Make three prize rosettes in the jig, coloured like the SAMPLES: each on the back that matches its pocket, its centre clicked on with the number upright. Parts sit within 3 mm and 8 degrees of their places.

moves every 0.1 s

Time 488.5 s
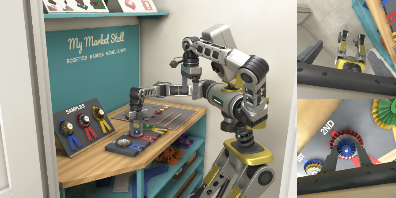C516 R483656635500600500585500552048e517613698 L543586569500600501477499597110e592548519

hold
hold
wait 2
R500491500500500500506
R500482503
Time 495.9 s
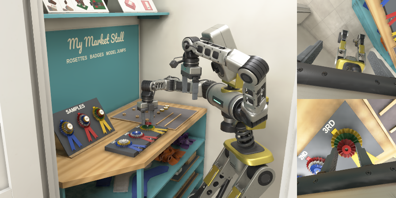C516 R498653662500600500585500552043e533610724 L543586569500600501477499597110e592549519

R500509500
R500508500
R500505500
hold
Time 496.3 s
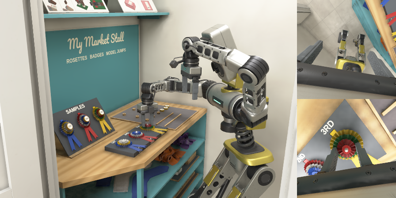C516 R498656662500600500585500552043e534611724 L543586569500600501477499597110e592549519

hold
hold
R500500500500500500513
hold
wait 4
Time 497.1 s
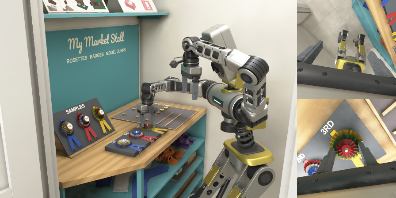C516 R498656662500600500585500552056e534611724 L543586569500600501477499597110e592549519

R500491500
R501482503
R504478513
R508478525
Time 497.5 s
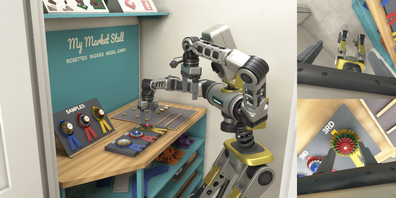C516 R499649665500600500585500552056e535609726 L543586569500600501477499597110e592549519

R511485537
R514495546
R515500550
R515502550
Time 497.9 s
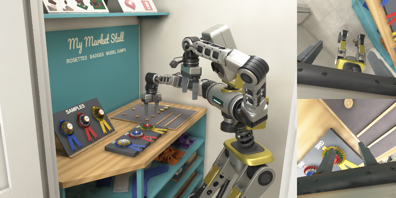C516 R504646684500600500585500552056e551606737 L543586569500600501477499597110e592549519

R515503549
R515503549
R515503549
R515502549
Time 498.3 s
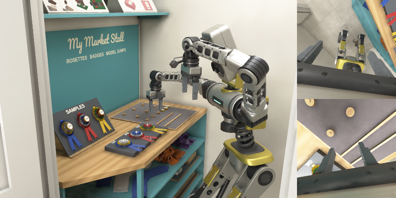C516 R511647706500600500585500552056e571603745 L543586569500600501477499597110e592549519

R515502550e539497506
R514503550
R514503549
R515503549
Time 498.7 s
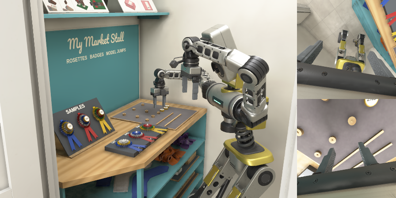C516 R518648728500600500585500552056e588602746 L543586569500600501477499597110e592549519

R515503550
R515502550e520499498
R515502549e514502499
R515502549e510502499
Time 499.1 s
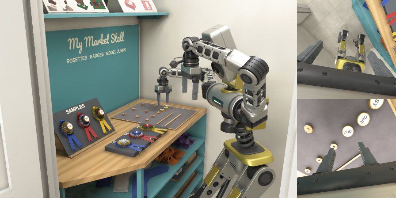C516 R525649750500600500585500552056e597601745 L543586569500600501477499597110e592549519

R514504548
R514504546
R512504539
R509506531
